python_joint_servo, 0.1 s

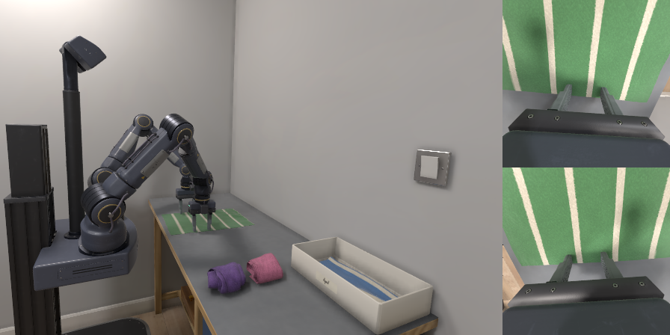R joints -17 46 9 100 -34 48 -38, 445 -40 774, 0 0 -100, 100 -4 0, 55. L joints 11 34 12 106 -38 47 -65, 450 229 774, 0 0 -100, -100 4 0, 55. Torso joints 410. Base. Camera 65 -1225 1231, 46 88 -14, 89 -46 4
right.servo_j([-0.292, 0.801, 0.152, 1.748, -0.596, 0.841, -0.669])
right.gripper.move(0.055)
left.servo_j([0.196, 0.595, 0.212, 1.853, -0.670, 0.813, -1.136])
left.gripper.move(0.055)
torso.move(0.410)
base.move(0.000, 0.000, 0.000)

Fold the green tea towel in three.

right.servo_j([-0.290, 0.805, 0.150, 1.749, -0.598, 0.837, -0.669])
right.gripper.move(0.045)
left.servo_j([0.194, 0.601, 0.210, 1.853, -0.673, 0.809, -1.133])
left.gripper.move(0.045)
